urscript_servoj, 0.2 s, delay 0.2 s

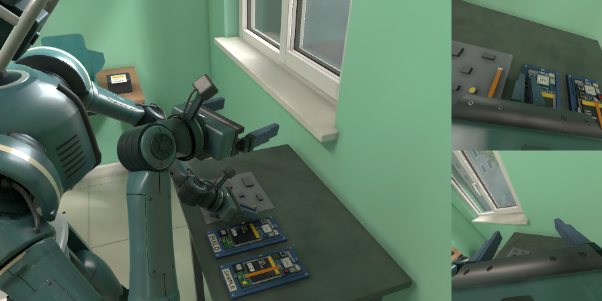R joints 41 35 -13 143 -131 74 32, 436 -111 470, 78 60 -16, 59 -80 -12, 110. L joints 48 30 -90 99 -6 -74 -83, 516 115 44, 80 9 -59, 12 -99 0, 10. Torso joints 449. Base. Camera 299 -669 757, 15 84 -53, 98 -20 -3
servoj([0.7084, 0.6191, -0.2329, 2.4931, -2.2920, 1.2928, 0.5572]) # right
rq_move(0) # right
servoj([0.8337, 0.5286, -1.5745, 1.7284, -0.1056, -1.2946, -1.4554]) # left
rq_move(233) # left
set_torso([0.449])
set_base([0.000, 0.000, 0.0000])

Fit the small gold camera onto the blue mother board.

servoj([0.7075, 0.6192, -0.2322, 2.4931, -2.2911, 1.2915, 0.5564]) # right
servoj([0.8308, 0.4758, -1.5775, 1.6573, -0.1197, -1.2707, -1.4509]) # left
rq_move(255) # left
